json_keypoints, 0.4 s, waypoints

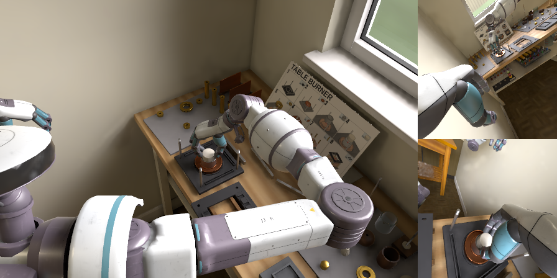R 593 -370 85, 1 0 -100, 23 97 0, 37, tips 21 29 153, 34 86 154, 9 86 154. L 501 170 257, 1 0 -100, -49 87 0, 58, tips 21 -19 153, 30 -97 154, 6 -97 155. Base. Camera -247 -382 1100, 66 1 -75, 1 -100 0
{"right": {"points": [592.2, -369.8, 204.7, 586.5, -397.3, 84.6, 599.7, -341.8, 84.8], "thumb": [21.2, 28.5, 152.9], "index": [33.9, 85.7, 154.3], "middle": [9.1, 86.3, 153.9]}, "left": {"points": [500.3, 170.2, 377.1, 481.8, 203.8, 257.0, 520.2, 136.2, 257.3], "thumb": [21.4, -18.9, 152.8], "index": [29.7, -96.8, 154.4], "middle": [6.0, -97.2, 154.6]}, "base": [0.0, 0.0, 0.000]}

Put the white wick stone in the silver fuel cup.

{"right": {"points": [592.4, -369.9, 199.0, 588.4, -390.1, 78.9, 598.1, -349.1, 79.1], "thumb": [22.1, 37.3, 151.2], "index": [33.1, 80.6, 153.3], "middle": [9.0, 83.1, 153.0]}, "left": {"points": [500.4, 169.9, 377.2, 481.9, 203.5, 257.1, 520.3, 135.9, 257.4], "thumb": [21.6, -18.6, 152.8], "index": [29.7, -96.4, 154.6], "middle": [6.0, -96.9, 154.1]}}
